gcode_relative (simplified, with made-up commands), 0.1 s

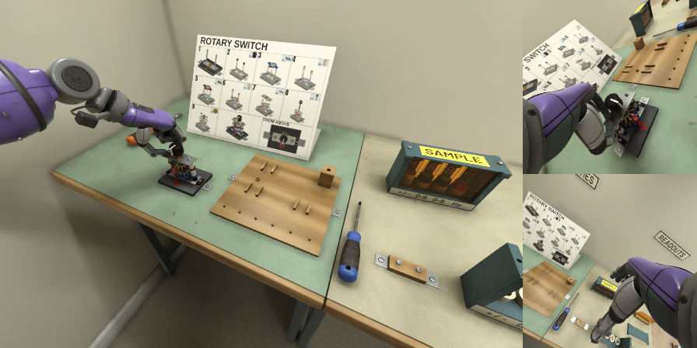R 414 -65 425, 0 0 -100, 100 0 0, 96, tips 15 -12 123, 21 106 124, 4 106 125, -13 107 122. L 483 427 64, 4 -3 -100, -84 55 -5, 0, tips 18 -36 106, 19 -56 108, 6 -45 64, -10 -42 57. Base. Head 25 42. Camera 180 35 394, 67 31 -67, 42 -91 0

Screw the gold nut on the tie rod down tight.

T2 G91 G1 X0.0 Y0.0 Z2.0 A0.0 B0.0 C0.2 S0.0
